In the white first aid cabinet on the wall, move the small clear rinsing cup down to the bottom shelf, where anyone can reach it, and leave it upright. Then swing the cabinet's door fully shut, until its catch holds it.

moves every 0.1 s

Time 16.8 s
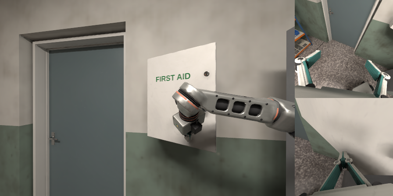C500 R547544387522568570587453518000e615519332 L385507265487562577599507510144e354533180

R517500529501509508500
R515500527501509507500
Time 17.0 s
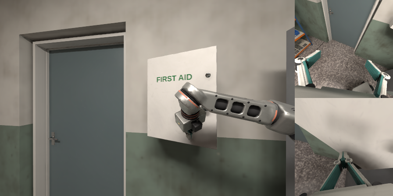C500 R551544394523569568590459512000e616522332 L385507265487562577599507510144e354533180

R512499526501508506500
R510499524501507506500
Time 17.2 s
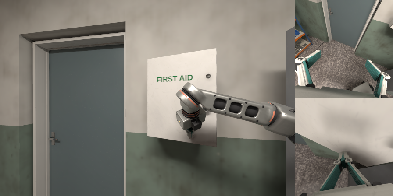C500 R554544399524570567593463507000e616523333 L385507265487562577599507510144e354533180

R508499522501507505500
R508500521501506505500
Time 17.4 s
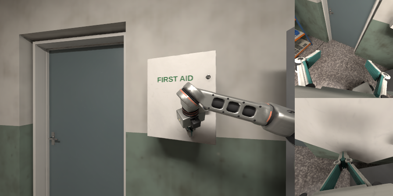C500 R555544403524571566594466503000e616524334 L385507265487562577599507510144e354533180

R506500519501506504500
R505500518501505504500
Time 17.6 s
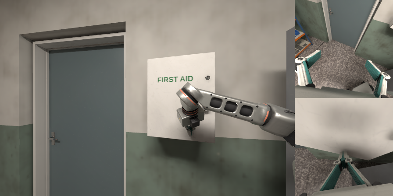C500 R557544406524571566595468499000e615524334 L385507265487562577599507510144e354533180

R504500516501505504500
R504500515501505504500
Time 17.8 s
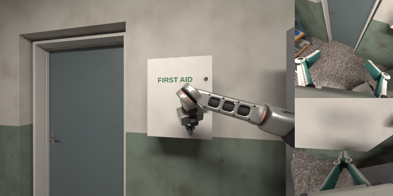C500 R557544409525572565596471496000e614525335 L385507265487562577599507510144e354533180

R503500513501504503500
R502500511500503502500
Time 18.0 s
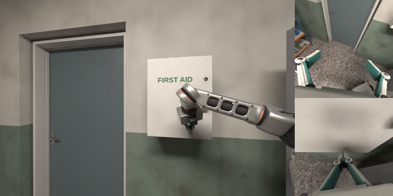C500 R558544412525572565596473493000e614525336 L385507265487562577599507510144e354533180

hold
hold
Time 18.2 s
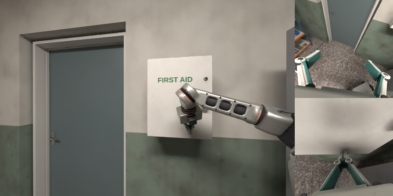C500 R558544413525573564596474492000e613524336 L385507265487562577599507510144e354533180

hold
hold
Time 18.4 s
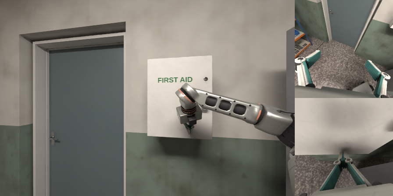C500 R558544413525573564596474492000e613524336 L385507265487562577599507510144e354533180

R498497491
R495493481
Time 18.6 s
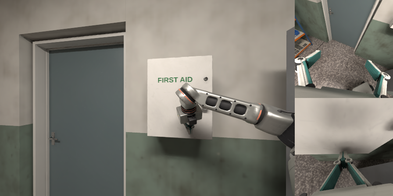C500 R558543412525573564596474492000e613524336 L385507265487562577599507510144e354533180

R492488468
R490486461500500500540
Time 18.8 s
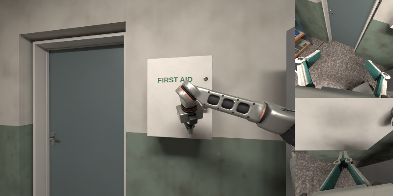C500 R556541406525572564596474492000e614523335 L385507265487562577599507510144e354533180

R489485457500500500540
R489486457500500500540
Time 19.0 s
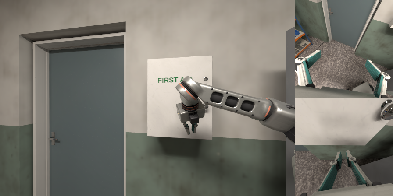C500 R555539401525572565596474492016e614521333 L385507265487562577599507510144e354533180

R490487461500501500540
R492490468499501500540
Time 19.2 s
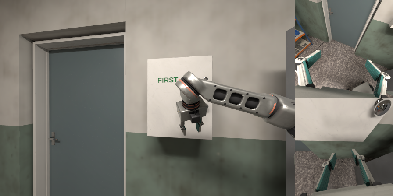C500 R553536392525572565596474492065e614518331 L385507265487562577599507510144e354533180

R495494481
R498497492499500500500
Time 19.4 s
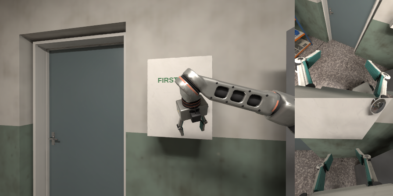C500 R552535388525572565596474491081e614516330 L385507265487562577599507510144e354533180

hold
R500500500
